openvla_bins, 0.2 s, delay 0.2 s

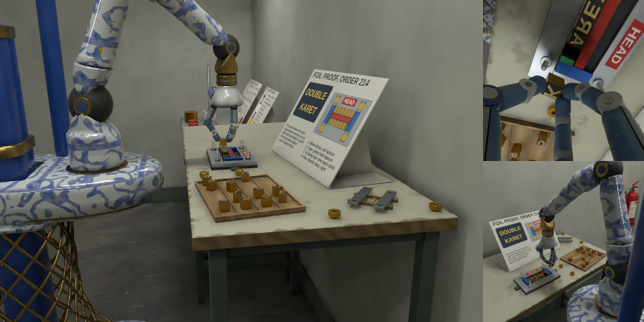R -40 -70 1281, 1 97 25, 100 -2 4, 14, tips 0 -30 146, 8 3 146, -7 3 146. Base. Camera 359, -2 -96 -26

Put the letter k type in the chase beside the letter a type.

128 136 134 129 126 128 0 128 128 128 128 128 128 128 128 128 128 128 128
